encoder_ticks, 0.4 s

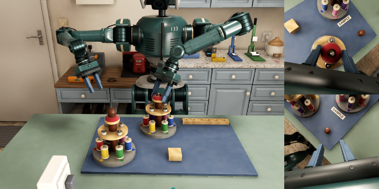R joints 107 91 -106 123 -78 66 -25, 384 -316 189, 27 39 -88, 82 -57 0, 43. L joints 112 22 -116 112 -99 44 46, 446 -26 178, 32 -38 -87, -77 -64 0, 55. Torso joints 472. Base. Camera 1435 -66 643, -91 -3 -42, -3 100 -1
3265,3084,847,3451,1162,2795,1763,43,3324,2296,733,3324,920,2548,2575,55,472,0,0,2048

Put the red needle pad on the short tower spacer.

3265,3084,847,3451,1162,2795,1763,43,3323,2296,732,3324,919,2547,2576,66,472,0,0,2048
